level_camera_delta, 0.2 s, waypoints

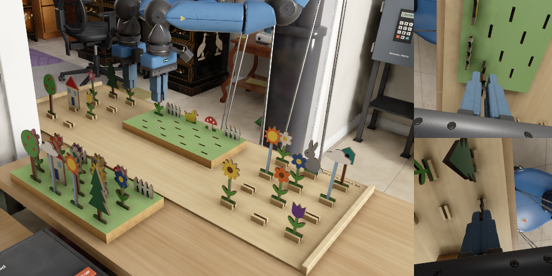R -211 441 1216, 0 100 0, 62 0 78, 3. L -112 430 1096, 0 100 0, -62 0 -78, 12. Base. Camera 516, 2 45 89, 100 -5 0

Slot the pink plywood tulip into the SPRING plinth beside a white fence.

R500485500500500500497 L501482499500500500500 B500500500
